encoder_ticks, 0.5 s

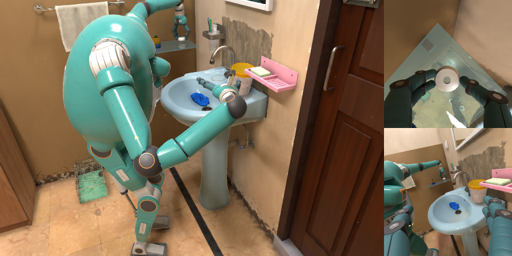R joints 31 42 -4 110 125 -74 41, 388 -102 1023, -13 99 -7, 97 11 -21, 126, tips 0 -75 146, 12 74 147, -12 74 147. L joints -27 92 40 50 91 -86 108, 208 829 966, 3 13 -99, 90 -44 -3, 43, tips 0 30 145, 12 -28 146, -12 -31 146. Torso joints 456. Base. Camera 310 -1084 1434, -3 85 -53, 100 1 -4
2403,2528,2002,3299,3471,1205,2513,126,0,-75,146,12,74,147,-12,74,147,1735,3092,2501,2615,3084,1074,3274,43,0,30,145,12,-28,146,-12,-31,146,456,0,0,2048

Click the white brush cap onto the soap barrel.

2403,2528,2001,3298,3471,1205,2513,126,0,-75,146,12,74,147,-12,74,147,1520,2922,2858,2884,2992,943,3381,28,0,26,144,12,-25,146,-12,-27,146,456,0,0,2048
